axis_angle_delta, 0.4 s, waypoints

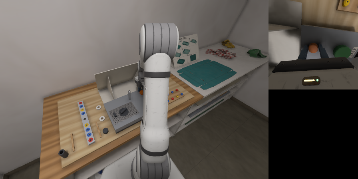R 481 -222 80, 0 0 -100, -97 -22 0, 39. Base. Camera -4 110 660, 64 -35 -69, -48 -88 0

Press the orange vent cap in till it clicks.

position: 0.0 0.0 1.6; rotation: -0.46 -0.89 -0.01 0.8
base: 0.0 0.0 0.0
